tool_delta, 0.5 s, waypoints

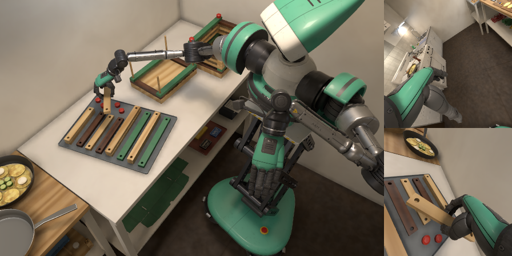R -434 1105 1116, 0 100 0, -99 0 -13, 26, tips 15 25 124, 24 66 125, 7 67 125, -10 42 56, -22 42 51. L 160 793 481, 1 100 -1, 31 0 95, 96, tips 15 12 123, 21 -106 124, 4 -106 125, -13 -107 122, -28 -104 102. Base. Camera 1244, -2 77 63, 100 3 0

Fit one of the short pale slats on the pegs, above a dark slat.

R425404439500501443485t502516496i499491498m499494498r500500500l500500500 L500500500 B500500500
